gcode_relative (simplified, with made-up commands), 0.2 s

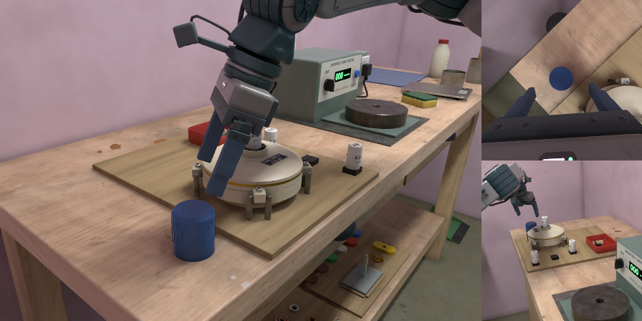R 622 303 122, 30 22 -93, 58 -81 0, 95. Camera 393 718 334, 38 -84 -39, -91 -42 2

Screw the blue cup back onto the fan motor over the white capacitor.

G91 G1 X2.0 Y2.0 Z-8.1 A-1.2 B1.7 C0.5 S92.0
